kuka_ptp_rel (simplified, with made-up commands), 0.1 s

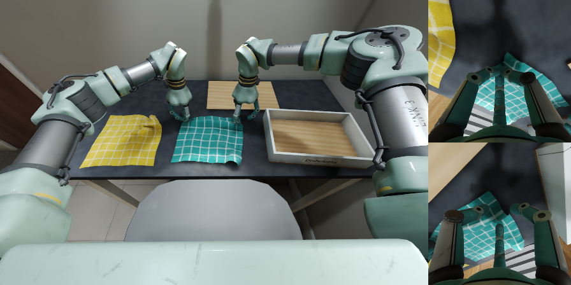R joints 101 19 -114 77 -100 91 2, 563 -123 819, -7 -3 -100, -92 -39 8, 43, tips 0 -30 147, 25 15 147, -26 15 147. L joints 82 22 -82 75 -137 119 -9, 570 128 805, -7 3 -100, 93 -35 -8, 0, tips 0 8 148, 6 -3 147, -7 -4 147. Torso joints 254. Base. Camera 100 -1 1280, 58 -1 -81, -1 -100 0

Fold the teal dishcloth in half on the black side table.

R: PTP_REL {A1 0.03, A2 0.11, A3 0.02, A4 0.36, A5 -0.07, A6 -0.06, A7 0.27}
R: GRIP(50.2)
L: GRIP(36.0)
L: SET_thumb({thumb_x 0.0, thumb_y 8.5, thumb_z -1.0})
L: SET_index({index_x 10.1, index_y -6.9, index_z -1.0})
L: SET_middle({middle_x -10.1, middle_y -6.0, middle_z -1.1})
